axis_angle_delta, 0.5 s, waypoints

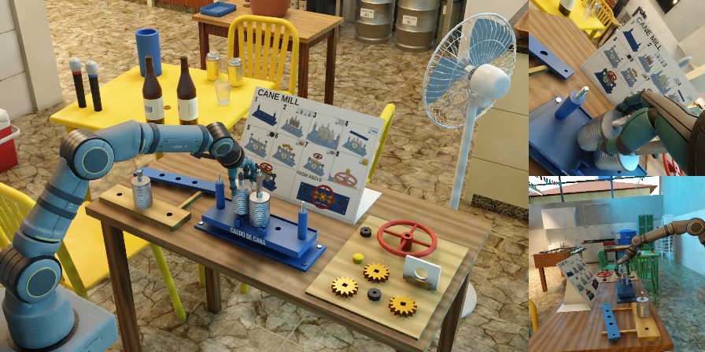R 618 -135 136, 0 -2 -100, 100 1 0, 47, tips 13 8 105, 18 67 105, 3 67 105. Base. Camera -473 -908 985, 72 46 -52, 54 -84 0

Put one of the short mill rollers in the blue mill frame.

position: 0.0 0.0 -1.2; rotation: -0.98 0.22 -0.02 0.4; gripper: 3.2; thumb: 0.3 3.7 -1.0; index: -0.1 -2.5 -0.6; middle: 0.1 -1.4 -0.4
base: 0.0 -0.1 0.0
